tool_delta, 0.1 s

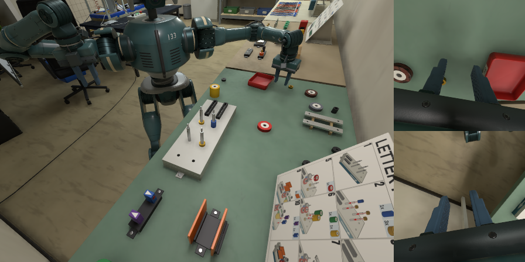R -394 300 577, 1 100 1, 97 -1 23, 33. L 404 462 811, 11 99 13, -73 -1 68, 40. Base. Camera 542, -3 70 71, 100 5 0

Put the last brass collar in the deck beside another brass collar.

R500500500 L448484519498497483500 B500500500
